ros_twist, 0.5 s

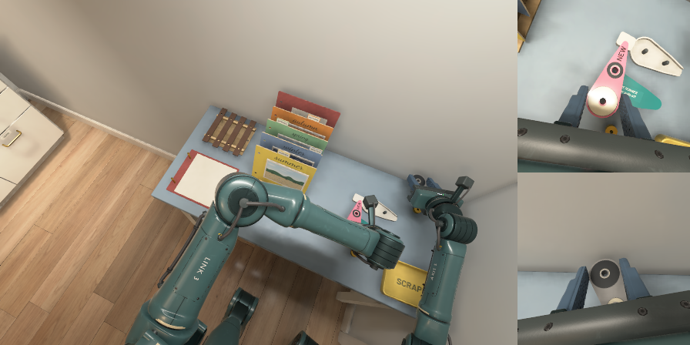R 752 -115 868, 76 30 -57, 37 -93 1, 44. L 516 -3 864, 40 14 -91, 30 -95 -1, 44. Base. Camera 234 143 1567, 36 21 -91, 54 -84 2

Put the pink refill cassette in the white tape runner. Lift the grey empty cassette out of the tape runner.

right_twist: {linear: {x: 0.000, y: 0.000, z: 0.000}, angular: {x: 0.00, y: 0.00, z: -0.01}}
right_gripper: {position: 0.036}
left_twist: {linear: {x: 0.037, y: -0.015, z: 0.001}, angular: {x: -0.02, y: 0.00, z: -0.71}}
left_gripper: {position: 0.036}
cmd_vel: {linear: {x: 0.000, y: 0.000}, angular: {z: 0.000}}
